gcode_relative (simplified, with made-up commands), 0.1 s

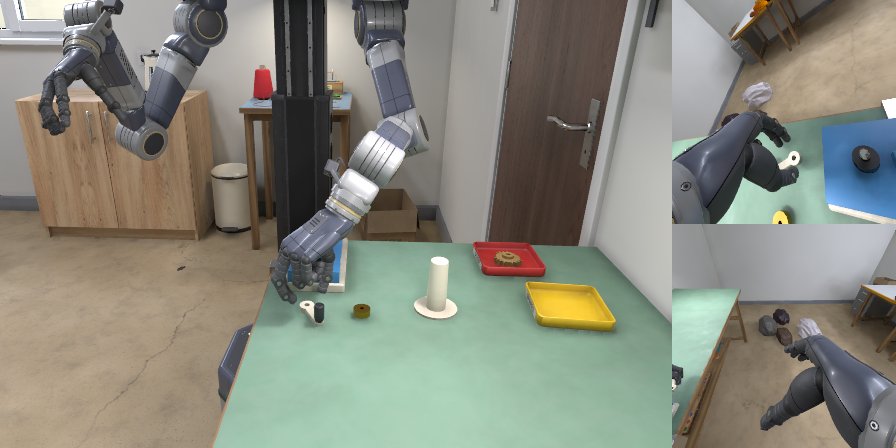R 498 -276 279, 27 49 -83, 92 -39 7, 96, tips 15 -12 123, 21 106 124, 4 106 125, -13 107 122, -28 104 102. L 633 111 39, 0 0 -100, -51 86 0, 40, tips 15 -19 124, 24 -74 126, 6 -74 125, -10 -40 66, -22 -39 59. Base. Camera 1362 220 459, -92 -8 -38, -9 100 1

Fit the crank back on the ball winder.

T2 G91 G1 X0.2 Y0.1 Z-2.5 A0.0 B0.0 C0.5 S33.3
T2 M100 (thumb) 0.0 -2.5 0.0
T2 M100 (index) 0.0 3.0 0.0
T2 M100 (middle) -0.5 2.8 0.0
